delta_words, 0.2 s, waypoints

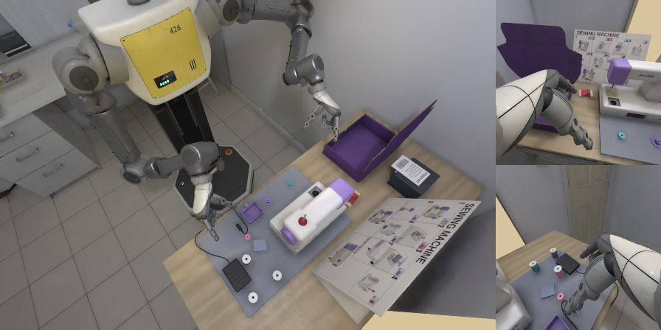R -132 742 225, 54 79 -29, -47 0 -88, 71, tips 9 -8 134, 16 109 135, 6 47 80, -11 44 71. L 213 708 537, -27 81 -52, -89 -1 45, 71, tips 9 8 134, 16 -109 135, 6 -47 80, -11 -43 71. Base. Camera 901, -7 86 50, 100 8 0

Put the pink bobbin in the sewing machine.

R right 2 down 10 close 14t502510501i500489500m500500501r500500500 L right 0 close 14t502490501i500512501m500500500r500500500 B500500499
